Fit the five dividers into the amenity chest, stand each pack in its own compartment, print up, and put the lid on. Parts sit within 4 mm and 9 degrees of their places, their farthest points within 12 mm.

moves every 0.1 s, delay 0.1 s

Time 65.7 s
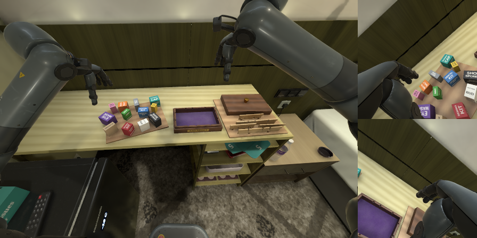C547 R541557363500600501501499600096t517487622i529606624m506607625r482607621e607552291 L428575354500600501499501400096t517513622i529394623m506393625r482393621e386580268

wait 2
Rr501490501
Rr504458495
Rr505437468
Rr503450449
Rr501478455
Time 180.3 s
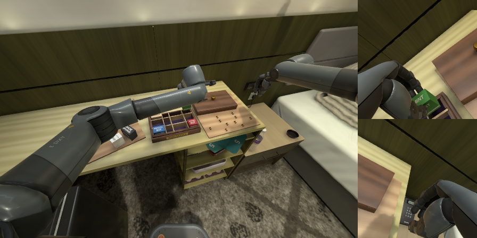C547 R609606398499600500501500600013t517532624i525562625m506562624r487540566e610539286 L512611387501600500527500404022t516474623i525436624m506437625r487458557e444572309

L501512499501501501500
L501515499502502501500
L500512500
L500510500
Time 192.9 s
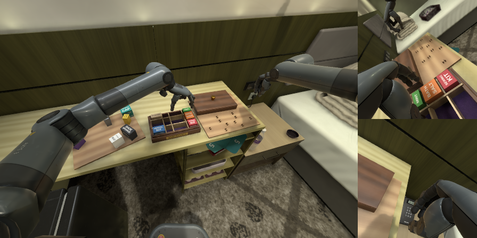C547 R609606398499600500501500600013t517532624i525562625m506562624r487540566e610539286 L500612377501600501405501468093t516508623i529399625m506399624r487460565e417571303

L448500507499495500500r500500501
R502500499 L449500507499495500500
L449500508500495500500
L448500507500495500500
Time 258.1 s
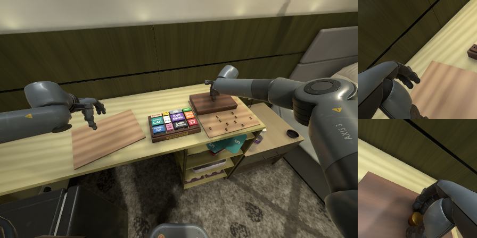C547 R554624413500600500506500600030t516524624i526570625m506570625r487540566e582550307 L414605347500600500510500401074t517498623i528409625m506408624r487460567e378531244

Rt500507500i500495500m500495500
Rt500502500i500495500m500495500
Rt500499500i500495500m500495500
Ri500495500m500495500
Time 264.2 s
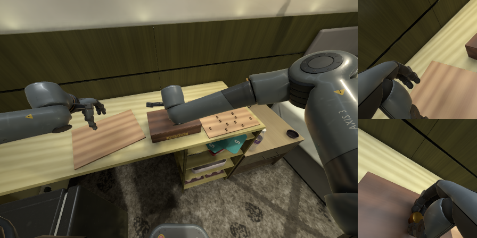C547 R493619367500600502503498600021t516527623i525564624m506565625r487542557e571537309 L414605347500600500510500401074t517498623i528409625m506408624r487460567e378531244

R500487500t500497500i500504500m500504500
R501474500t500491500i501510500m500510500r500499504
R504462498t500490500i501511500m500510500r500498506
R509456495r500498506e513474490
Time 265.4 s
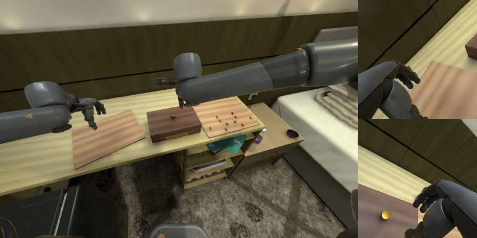C547 R504591362500600502503498600044t517516624i526577624m506577625r487540566e585522299 L414605347500600500510500401074t517498623i528409625m506408624r487460567e378531244

hold
hold
R501500499
R501500499
R501500500
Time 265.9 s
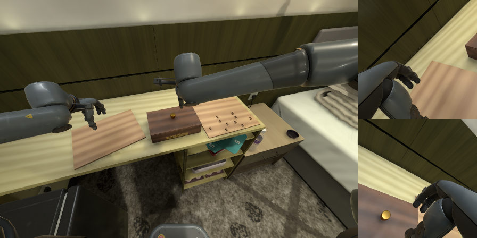C547 R504592362500600502503498600044t517517624i526577624m506577625r487540566e585522299 L414605347500600500510500401074t517498623i528409625m506408624r487460567e378531244

hold
hold
hold
hold
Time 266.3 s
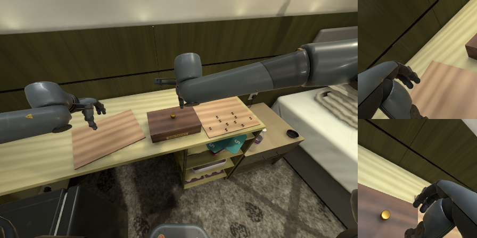C547 R505592362500600502503498600044t517517624i526577624m506577625r487540566e585522299 L414605347500600500510500401074t517498623i528409625m506408624r487460567e378531244

hold
hold
hold
hold
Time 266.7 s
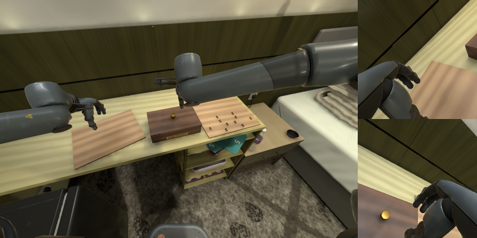C547 R505592362500600502503498600044t517517624i526577624m506577625r487540566e586522299 L414605347500600500510500401074t517498623i528409625m506408624r487460567e378531244

done
